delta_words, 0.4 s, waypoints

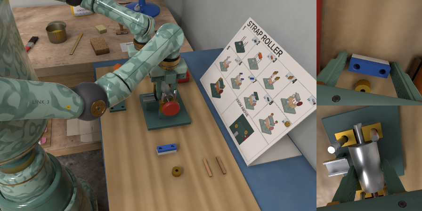R 44 588 655, 0 100 0, 97 0 22, 39. L -42 665 865, 0 100 -1, -97 0 -23, 73. Base. Camera 686, 2 70 71, 100 -3 0

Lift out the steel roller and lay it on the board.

R right 4 up 82 near 6 tipaway 0 close 10 L up 88 tipaway 0 B500500500
